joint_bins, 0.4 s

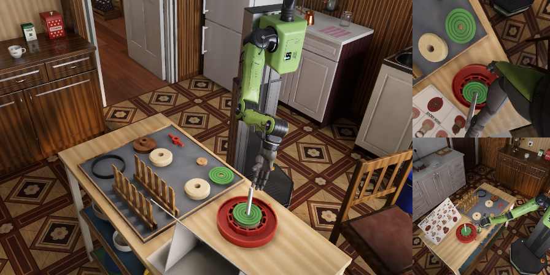R joints 38 25 76 -96 -141, 615 -473 147, 54 -73 -42, -29 30 -91, 96, tips 15 -36 106, 22 129 107, 4 131 108, -13 131 104. Torso joints 730. Base. Camera 1442 -1094 1093, -72 36 -59, 43 90 3

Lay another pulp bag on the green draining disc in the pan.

128 128 127 128 129 255 128 128 128 128 128 128 128 128 128 128 128 128 128 77 132 99
